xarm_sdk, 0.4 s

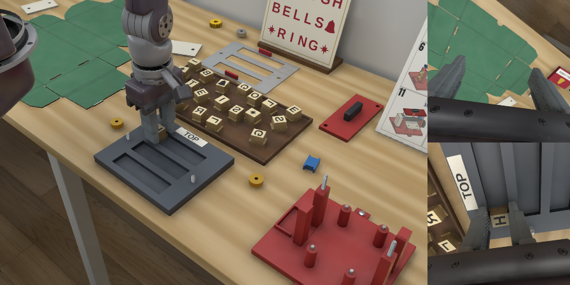R 337 -257 831, 0 0 -100, -91 41 0, 30. L 459 198 1052, 0 0 -100, 0 100 0, 94. Base. Camera -277 -563 1396, 71 23 -66, 30 -95 -1
right.set_servo_cartesian([336.8, -257.0, 830.5, -180.0, 0.0, -114.2])
right.set_gripper_position(271)
left.set_servo_cartesian([458.8, 198.5, 1051.9, 179.9, -0.1, 180.0])
left.set_gripper_position(850)
base.move(0.0, 0.0, 0.0)

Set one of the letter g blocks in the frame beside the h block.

right.set_servo_cartesian([341.5, -272.9, 856.1, -180.0, 0.0, -116.8])
left.set_servo_cartesian([458.7, 198.4, 1052.0, 179.9, -0.1, 180.0])
base.move(-0.1, 0.0, 0.0)
